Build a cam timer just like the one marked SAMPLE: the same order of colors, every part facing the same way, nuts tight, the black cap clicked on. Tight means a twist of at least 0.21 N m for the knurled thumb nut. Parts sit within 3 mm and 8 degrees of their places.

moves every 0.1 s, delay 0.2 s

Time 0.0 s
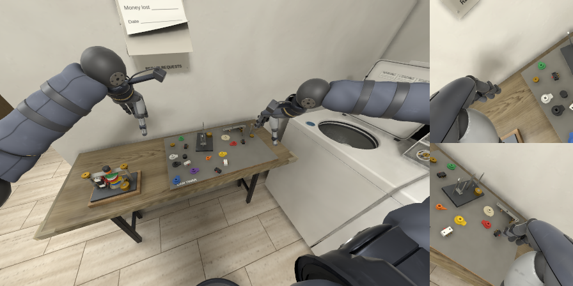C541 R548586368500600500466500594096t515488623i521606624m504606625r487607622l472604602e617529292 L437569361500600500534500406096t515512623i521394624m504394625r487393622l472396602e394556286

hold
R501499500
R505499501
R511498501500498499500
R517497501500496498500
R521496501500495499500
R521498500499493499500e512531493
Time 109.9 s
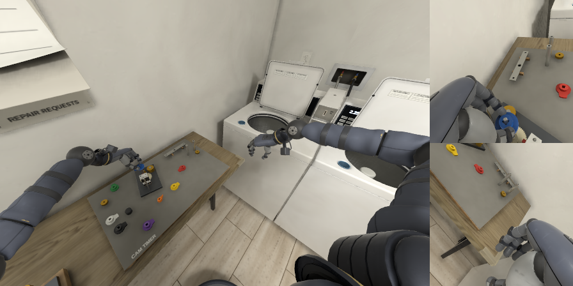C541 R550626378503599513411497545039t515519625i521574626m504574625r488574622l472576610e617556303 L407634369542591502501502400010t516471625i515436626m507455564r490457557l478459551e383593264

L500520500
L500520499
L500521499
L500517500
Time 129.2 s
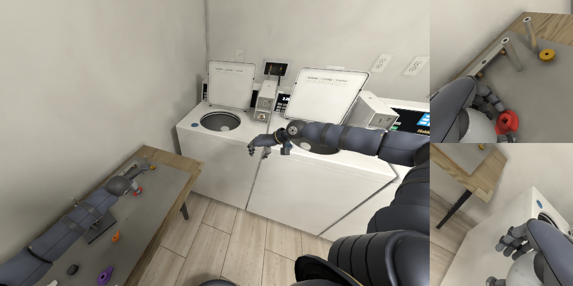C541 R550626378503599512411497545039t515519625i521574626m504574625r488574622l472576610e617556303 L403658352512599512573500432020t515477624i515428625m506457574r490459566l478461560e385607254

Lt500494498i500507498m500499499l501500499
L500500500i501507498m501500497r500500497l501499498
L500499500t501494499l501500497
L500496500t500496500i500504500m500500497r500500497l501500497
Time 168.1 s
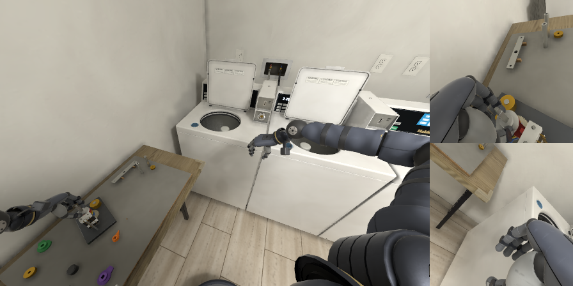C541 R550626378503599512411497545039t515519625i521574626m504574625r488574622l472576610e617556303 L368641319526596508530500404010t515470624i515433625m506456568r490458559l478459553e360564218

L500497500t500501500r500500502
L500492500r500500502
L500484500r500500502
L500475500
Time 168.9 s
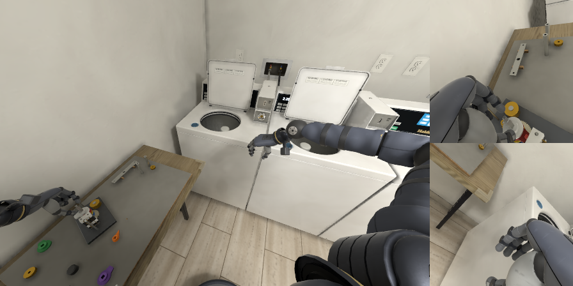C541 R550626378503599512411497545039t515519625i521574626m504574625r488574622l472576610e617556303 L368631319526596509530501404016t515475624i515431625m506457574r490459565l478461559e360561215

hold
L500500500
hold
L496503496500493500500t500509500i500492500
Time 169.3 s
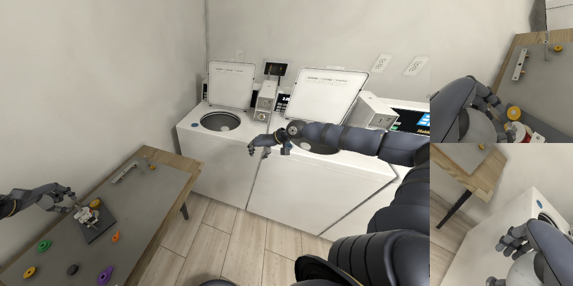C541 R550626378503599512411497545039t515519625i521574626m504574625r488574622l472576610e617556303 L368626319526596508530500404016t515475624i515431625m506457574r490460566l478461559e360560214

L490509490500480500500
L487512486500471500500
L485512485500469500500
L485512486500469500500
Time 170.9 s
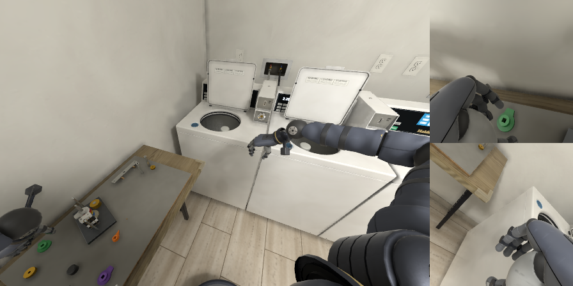C541 R550626378503599513411497546039t515519625i521574626m504574625r488574622l472576610e617556303 L344645299490596525593500537029t515484624i515423625m506457574r490460566l478461559e360567222

L495505496499489500500
L499501499
hold
hold
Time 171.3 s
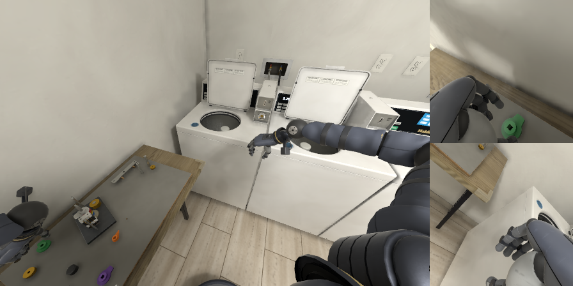C541 R551626378503599512411497545039t515519625i521574626m504574625r488574622l472576610e617556303 L340649295483596521579500561029t515484624i515423625m506457574r490460566l478461559e361569229

L500508499500500499500
L501516499
L501517499
L500514500
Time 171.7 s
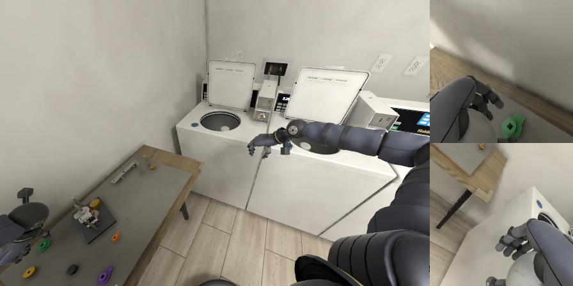C541 R550626378503599513411497545039t515519625i521574626m504574625r488574622l472576610e617556303 L340651295484597521579500561029t515484624i515423625m506457574r490460566l478461559e361569229

L500510500
L500506500
L500503500
hold
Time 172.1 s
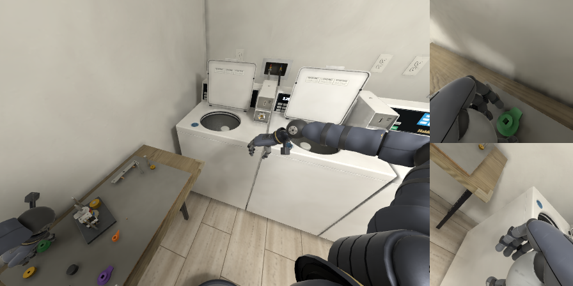C541 R550626378503599512411497545039t515519625i521574626m504574625r488574622l472576610e617556303 L340657295484597521579500561029t515484624i515423625m506457574r490460566l478461559e362572231

hold
Lt500495500i500503500
Lt500494500i500504500
Li500504500
Lt500496500i500504500
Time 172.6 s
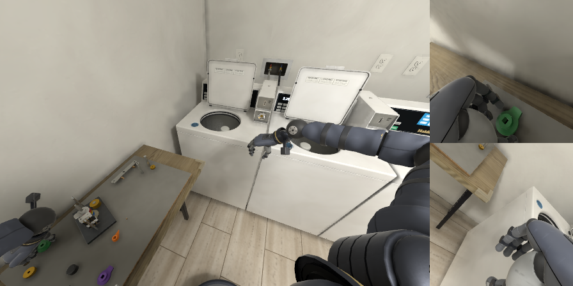C541 R550626378503599512411497545039t515519625i521574626m504574625r488574622l472576610e617556303 L340657295484597521579500561026t515481624i515425625m506457574r490460566l478461559e362572231

Lt499496500i499504500
Lt499496500i499504500
Lt500496500i500504500
Lt500496500i500504500
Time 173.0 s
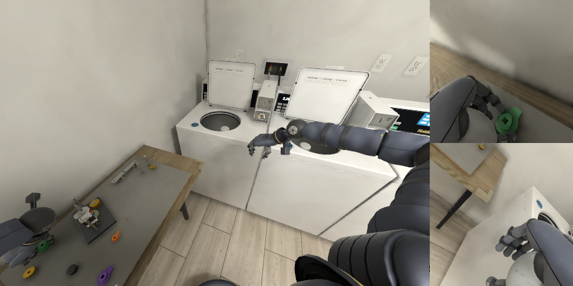C541 R550626378503599512411497545039t515519625i521574626m504574625r488574622l472576610e617556303 L340657295484597521579500561018t515476624i515430625m506457574r490460566l478461559e362572231

Lt500495500i500504500
Lt500495500i500505500
Lt500495500i500505500
Lt500500499i500501500
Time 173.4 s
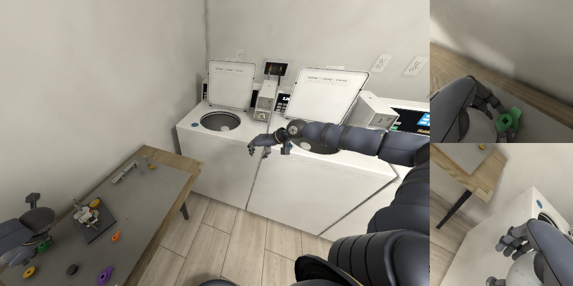C541 R550626378503599513411497545039t515519625i521574626m504574625r488574622l472576610e617556303 L340657295484597521579500561011t515471625i515434625m506457574r490460566l478461559e362572231

Lt500494498i501507498r500500499
Lt501487496i502513496m500500497r500500497l501499498
Lt502483495i503517494l501499497
Lm500500497r500500497
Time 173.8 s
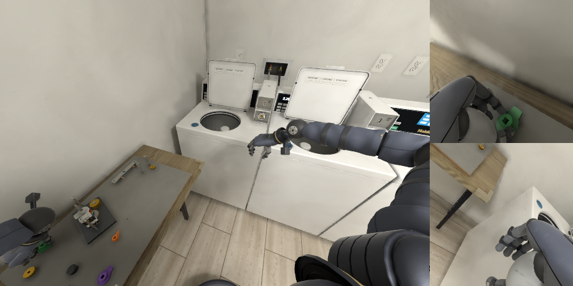C541 R550626378503599513411497545039t515519625i521574626m504574625r488574622l472576610e617556303 L340657295484597521579500561009t515470624i515435626m506457574r490460566l478461559e362572231

L500499500t501488497i502512497m500500497r500500497l501499498
L500494500t500493498i500507498m500500497r500500497l501499498
L502487502m500500497r500500497l500500498
L511477509500502500500m500500497r500499497l500500498
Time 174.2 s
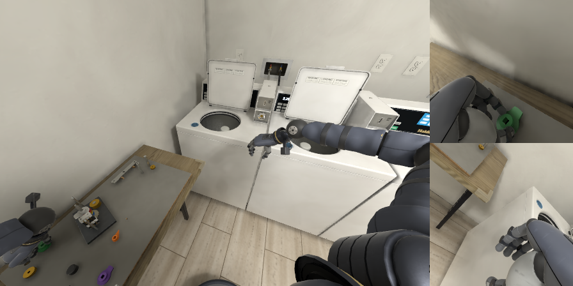C541 R550626378503599512411497545039t515519625i521574626m504574625r488574622l472576610e617556303 L340656295484597521579500561009t515470624i516435626m506456569r490460562l479460556e362572231

L521468518500505500500m500500497l500500498
L527463524500506500500e500488511
L529462526499506500500t501491498i502509498m500499498r500499498l500499498
L530463527499506500500t501489497i502511497m500499498
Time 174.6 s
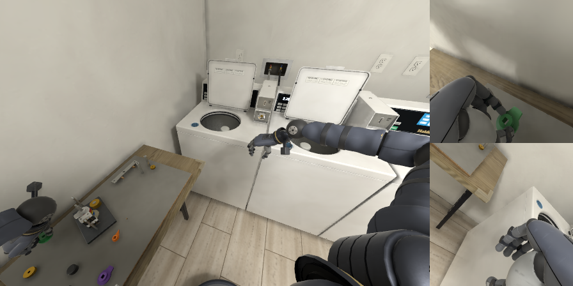C541 R551626378503599513411497545039t515519625i521574626m504574625r488574622l472576610e617556303 L347645301485596522582500557009t515470624i515435625m507456565r490459558l479460553e362570231

L530463527500506499500t501487496i502513496
L530462527500506499500t501486496i502515495r500499499l500499499
L528466525500506500500t501488497i502513496e505488522
L521487519500504500500t501493498i501508498m500500499r499499499
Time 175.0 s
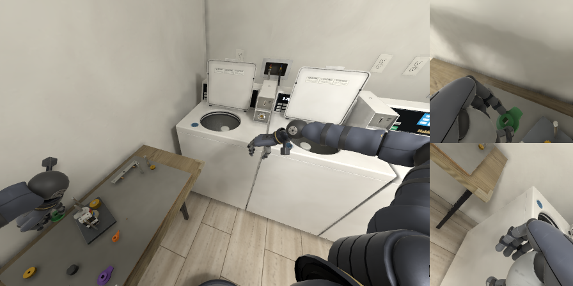C541 R550626378503599512411497546039t515519625i521574626m504574625r488574622l472576610e617556303 L360628312488597523587499549009t515470624i515435626m507455563r490458557l478459551e363566239

L514508511500503500500
L506511505
Lm500500501
L499501499r500500501l501501501
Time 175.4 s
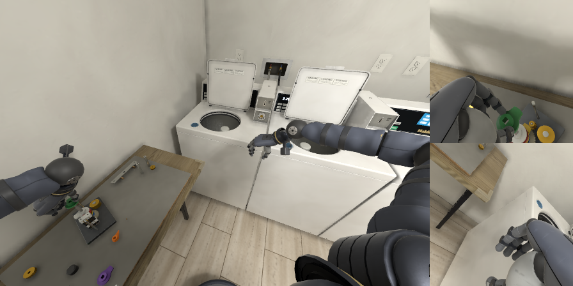C541 R550626378503599512411497545039t515519625i521574626m504574625r488574622l472576610e617556303 L369625319489597523590500544010t515470624i515435626m507455563r490457556l478458551e365564247

hold
hold
L501501500499499501500
L501503499
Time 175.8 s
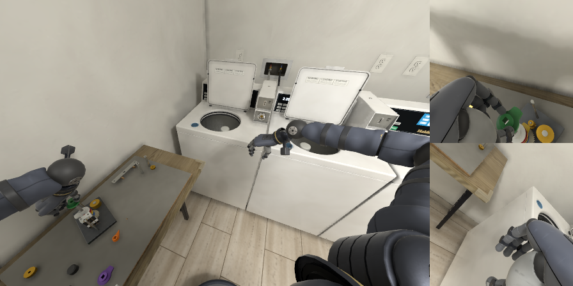C541 R550626378503599513411497545039t515519625i521574626m504574625r488574622l472576610e617556303 L369625320489597523590500544010t515470624i515435626m507455563r490458557l478459552e365564248

L501505499499499501500
L500507499
L500508500
L500508500
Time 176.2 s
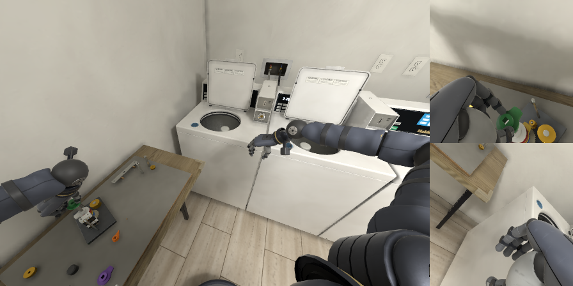C541 R550626378503599512411497545039t515519625i521574626m504574625r488574622l472576610e617556303 L369627319487597522589502545010t515470624i515435626m507455563r490458557l478459552e366565249

L500508500
L500509499
L500514499
L500518500
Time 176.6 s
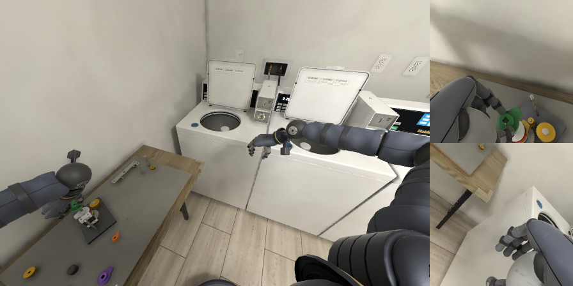C541 R550626378503599512411497545039t515519625i521574626m504574625r488574622l472576610e617556303 L369631319487597522589502545010t515470624i515435626m507455563r490458557l478459552e366567249

L500516500
L500510500
hold
hold
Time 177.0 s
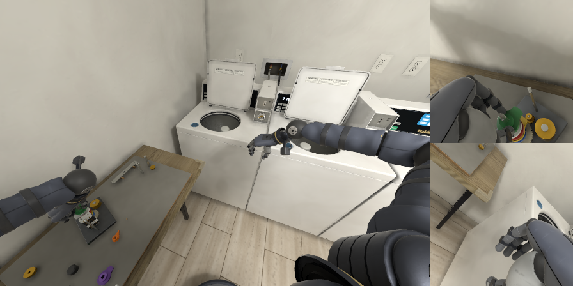C541 R550626378503599512411497545039t515519625i521574626m504574625r488574622l472576610e617556303 L369637319487597522589502545010t516470624i515435626m507455563r490458557l478459552e367570250

hold
Lt500494499i501507498m500500501
Lt500499500i501502499m500500502r500500503l500500501
Lt500504500i500498500m500501507r500501504l501502505
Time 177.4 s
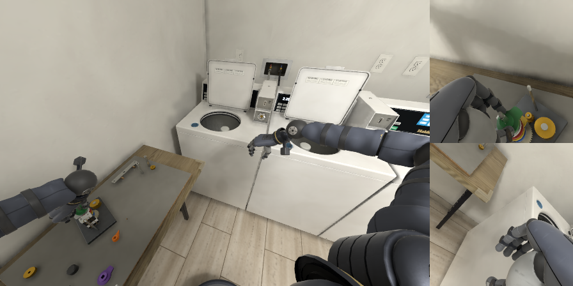C541 R550626378503599513411497545039t515519625i521574626m504574625r488574622l472576610e617556303 L369638319487597522589502545010t516470624i515435626m507455563r490458557l478459552e367570250

Lt500505500i500496500m500503507r500502507l500501504
Lt499505500i499496500m499500507
Lm499499505r500501504l500500502
L500498500t500501500m500500502
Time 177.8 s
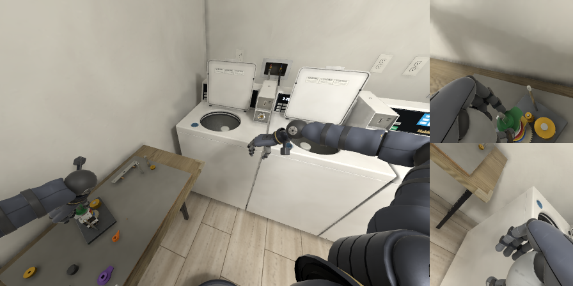C541 R550626378503599512411497545039t515519625i521574626m504574625r488574622l472576610e617556303 L369638319487597522589502545014t515474624i515432625m507458571r490459563l478460556e367570250

L500495500i500501500m500500501l500500502
L500489500r500500501e499493500
L500481499l501500501e498488499
L500478499
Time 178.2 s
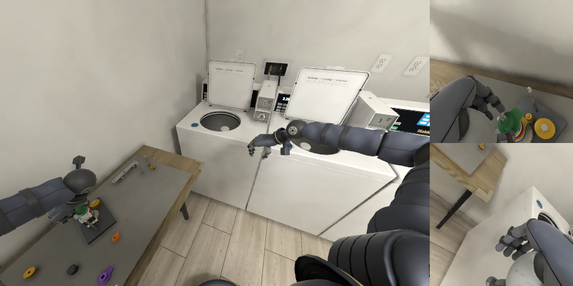C541 R550626378503599512411497545039t515519625i521574626m504574625r488574622l472576610e617556303 L369636319487597522589502545017t515476624i515431625m506457574r490460566l478460558e367570250

L500479500l501500501
L500484500l500501501
L500493500
hold
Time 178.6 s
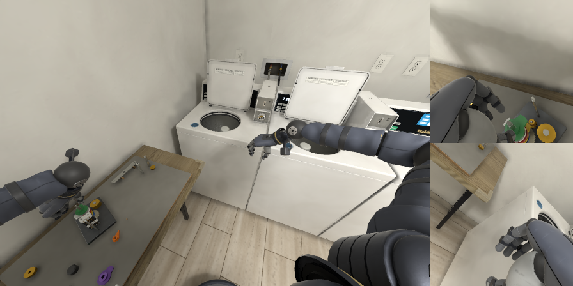C541 R550626378503599513411497546039t515519625i521574626m504574625r488574622l472576610e617556303 L369627319487597522589501545017t515476624i515431625m506457574r490460566l479460559e366566249

hold
L500500500t500501500i500498500m500500501
Lt500508502i500490502m500499510
Lt500521502i503477502m499486534
Lt500527500i506474500m499457547
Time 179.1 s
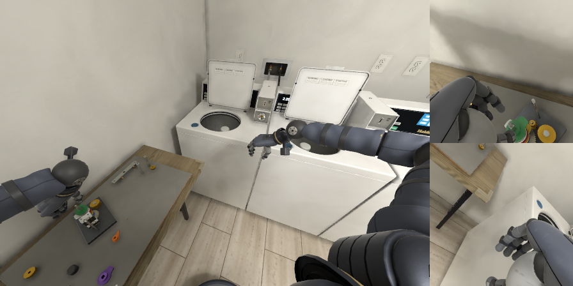C541 R550626378503599512411497545039t515519625i521574626m504574625r488574622l472576610e617556303 L369626319487597522589502545018t515476624i515429626m506457575r490460566l478461560e366565249

Lt500527497i506479498m500442536
Li506486497m501459515
Li503493498m501478501
Lm501491499
